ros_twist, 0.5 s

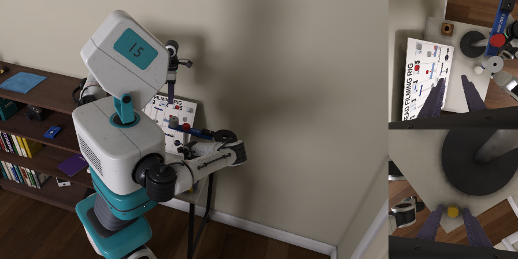R 372 6 740, 0 0 -100, 99 -16 0, 48. L 455 275 1088, 0 0 -100, -64 -77 0, 40. Base. Camera -310 -801 1929, 51 60 -61, 78 -63 4

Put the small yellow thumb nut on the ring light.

right_twist: {linear: {x: 0.000, y: -0.001, z: -0.005}, angular: {x: 0.00, y: 0.00, z: 0.00}}
right_gripper: {position: 0.008}
left_twist: {linear: {x: 0.000, y: 0.000, z: 0.000}, angular: {x: 0.00, y: 0.00, z: 0.00}}
left_gripper: {position: 0.040}
cmd_vel: {linear: {x: 0.000, y: 0.000}, angular: {z: 0.000}}
